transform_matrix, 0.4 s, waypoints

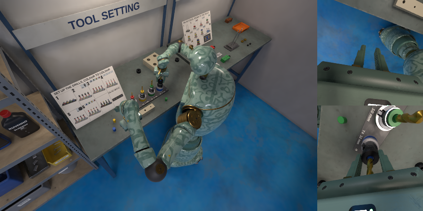R 359 -157 128, 0 0 -100, 98 20 0, 42. L 353 355 242, 0 0 -100, -43 -90 0, 24. Base. Camera 133 690 1069, 14 -54 -83, -94 -34 7
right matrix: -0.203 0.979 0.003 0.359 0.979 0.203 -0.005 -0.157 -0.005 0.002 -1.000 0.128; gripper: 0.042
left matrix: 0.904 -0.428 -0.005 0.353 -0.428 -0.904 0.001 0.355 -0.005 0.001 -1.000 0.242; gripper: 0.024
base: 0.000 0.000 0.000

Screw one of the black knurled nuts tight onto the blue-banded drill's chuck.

right matrix: -0.154 0.988 0.003 0.358 0.988 0.154 -0.005 -0.157 -0.005 0.002 -1.000 0.127; gripper: 0.031
left matrix: 0.904 -0.428 -0.005 0.353 -0.428 -0.904 0.002 0.354 -0.005 0.000 -1.000 0.242
base: 0.000 0.000 -0.001
